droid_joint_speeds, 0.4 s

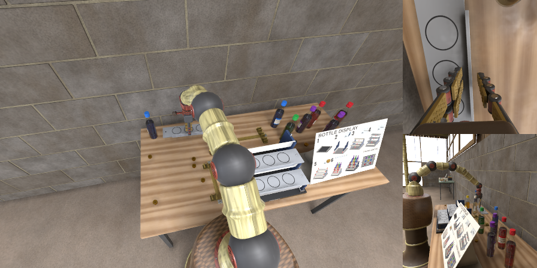R joints 13 54 24 51 1 51 98, 770 -170 790, -1 1 -100, -93 37 1, 28. Torso joints 233. Base. Camera 48 151 1720, 55 -32 -77, -50 -87 0

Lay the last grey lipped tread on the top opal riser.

[0.00, 0.09, 0.00, -0.05, -0.01, -0.03, 0.00, 0.79, 0.000, 0.000, 0.000, 0.000]
